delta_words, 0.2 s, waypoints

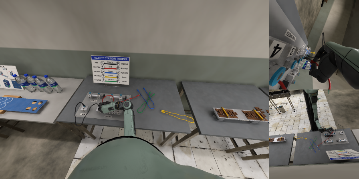R -291 685 443, -68 29 68, -72 -6 -69, 0, tips 23 43 128, 25 67 131, 8 54 76, -14 52 67. Base. Head -15 48. Camera 799, 0 74 67, 100 0 0

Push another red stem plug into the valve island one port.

R right 0 tipaway 0t502513494i503486492m500501499r500500500 B500500500
